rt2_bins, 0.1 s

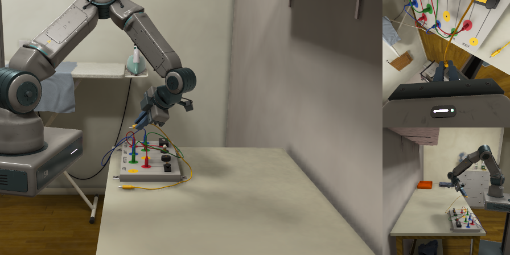R 349 227 179, -62 34 -71, 34 -70 -63, 10. Camera 747 -1270 605, -15 95 -27, 99 17 4

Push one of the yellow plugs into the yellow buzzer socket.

0 128 133 132 138 122 137 255
